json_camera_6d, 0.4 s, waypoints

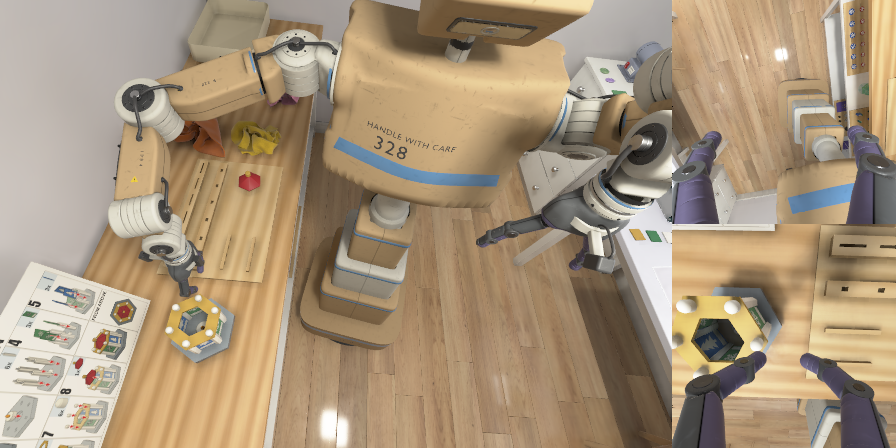R -353 138 815, -9 50 86, 7 -86 51, 34, tips 0 -26 146, 0 24 147. L 311 45 512, -8 49 87, -97 -24 5, 126, tips 0 75 146, 0 -74 147. Base. Camera 972, 8 -50 -86
{"right": {"position": [-0.353, 0.138, 0.815], "rotation": [-0.993, -0.107, -0.047, 0.068, -0.858, 0.510], "gripper": 0.034, "thumb": [0.000, -0.026, 0.146], "index": [0.000, 0.024, 0.147]}, "left": {"position": [0.311, 0.045, 0.512], "rotation": [-0.233, 0.834, -0.499, -0.969, -0.244, 0.046], "gripper": 0.126, "thumb": [0.000, 0.075, 0.146], "index": [0.000, -0.074, 0.147]}, "base": [0.000, 0.000, 0.000]}

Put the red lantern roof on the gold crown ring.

{"right": {"position": [-0.334, 0.008, 0.918], "rotation": [-0.994, -0.104, -0.040, 0.070, -0.862, 0.502], "gripper": 0.032, "thumb": [0.000, -0.025, 0.146], "index": [0.000, 0.024, 0.147]}, "left": {"position": [0.311, 0.045, 0.512], "rotation": [-0.233, 0.834, -0.501, -0.969, -0.243, 0.046], "gripper": 0.126, "thumb": [0.000, 0.075, 0.146], "index": [0.000, -0.074, 0.147]}, "base": [0.000, 0.000, 0.000]}
